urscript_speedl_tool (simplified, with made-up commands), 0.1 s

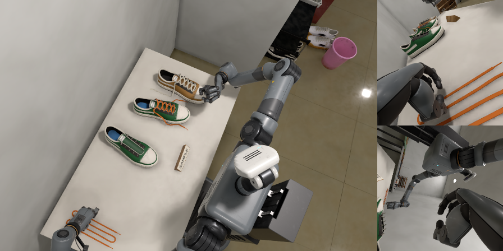R 193 1228 596, -93 7 -36, 28 -51 -82, 4, tips 17 32 108, 25 60 109, 6 44 75, -13 40 67. L -288 1430 51, 1 100 0, -40 0 -92, 4, tips 17 -32 107, 25 -61 109, 6 -43 75, -13 -40 66. Base. Camera 1452, 10 93 34, 99 -11 0

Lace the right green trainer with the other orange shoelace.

right: speedl(in_tool([0.000, 0.000, 0.000, 0.00, 0.00, 0.00]), a=5)
right: rq_move(245)
right: set_thumb([0.000, 0.000, 0.000])
right: set_index([0.000, 0.000, 0.000])
right: set_middle([0.000, 0.000, 0.000])
right: set_ring([0.000, 0.000, 0.000])
left: speedl(in_tool([0.001, -0.005, 0.051, 0.00, 0.00, 0.00]), a=5)
left: rq_move(245)
left: set_thumb([0.000, 0.000, 0.000])
left: set_index([0.000, 0.000, 0.000])
left: set_middle([0.000, 0.000, 0.000])
left: set_ring([0.000, 0.000, 0.000])
set_base([0.000, 0.000, 0.00])
